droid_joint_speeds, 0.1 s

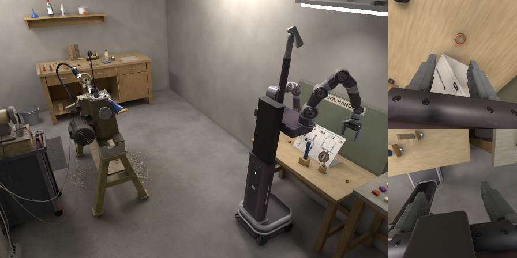R joints 47 14 13 125 0 28 -47, 266 -407 499, 0 0 -100, 0 -100 0, 94. L joints 11 82 12 66 1 22 -84, 479 271 169, -5 -1 -100, 95 30 -5, 54. Torso joints 940. Base. Camera -1546 -1360 1524, 42 76 -49, 88 -48 0

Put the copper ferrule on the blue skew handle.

[0.00, 0.00, 0.00, 0.00, 0.00, 0.00, 0.00, 0.00, 0.05, 0.21, -0.04, -0.22, -0.11, -0.06, -0.22, 0.42, 0.000, 0.000, 0.000, 0.00]
